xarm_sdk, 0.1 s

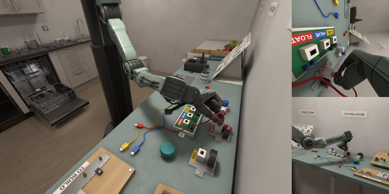R 824 116 74, 70 36 -62, -49 87 -5, 6, tips 23 38 149, 21 72 150, 8 54 76, -14 51 67. Base. Camera 1008 -336 459, -72 42 -56, 54 84 -6
arm.set_servo_cartesian([824.5, 116.3, 74.0, -175.7, 51.9, -147.2])
arm.set_gripper_position(44)
arm.move_thumb(22.7, 38.1, 148.6)
arm.move_index(21.1, 72.1, 150.3)
arm.move_middle(8.1, 54.1, 75.5)
arm.move_ring(-13.6, 51.4, 67.4)
base.move(0.0, 0.0, 0.0)

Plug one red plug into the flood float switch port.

arm.set_servo_cartesian([823.5, 116.3, 69.8, -175.7, 51.8, -147.2])
arm.set_gripper_position(0)
arm.move_thumb(22.8, 48.1, 145.8)
arm.move_index(23.0, 60.6, 146.4)
arm.move_middle(8.1, 53.4, 76.0)
arm.move_ring(-13.6, 50.6, 67.8)
base.move(0.1, 0.0, 0.0)
